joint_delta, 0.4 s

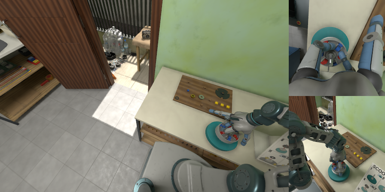R joints 74 -65 2 135 -11 40 28, 391 -150 913, 7 13 -99, 87 -49 0, 20, tips 0 -19 157, 116 0 145, 0 19 157, -110 0 149. Torso joints 583. Base. Camera 5 192 1543, 51 23 -83, 41 -91 0

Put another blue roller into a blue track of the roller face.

R500501487495497518504501t500500500i500500500m500501500r500500500 B500500500
